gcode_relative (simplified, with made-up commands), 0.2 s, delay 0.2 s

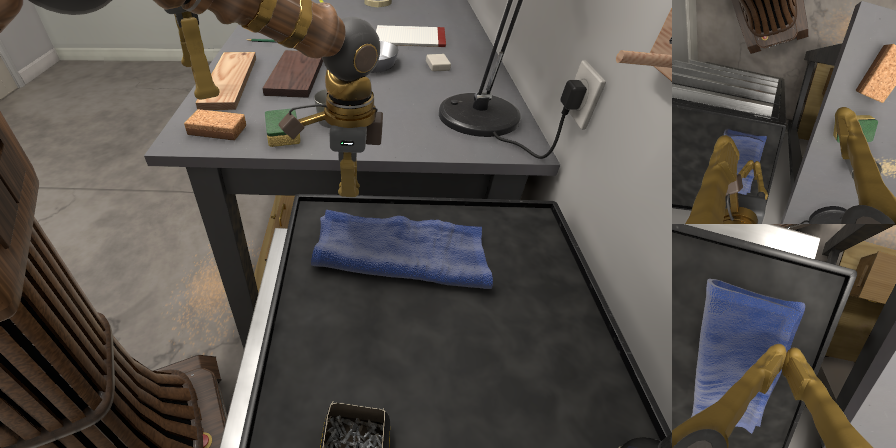R 601 -135 953, -1 0 -100, 49 87 0, 0. L 430 -5 1117, 0 0 -100, 0 100 0, 100. Camera 385 -606 1353, 28 68 -68, 92 -39 -2

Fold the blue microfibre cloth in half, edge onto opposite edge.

T1 G91 G1 X-15.3 Y2.3 Z-30.4 A-0.3 B-0.5 C0.0 S32.0
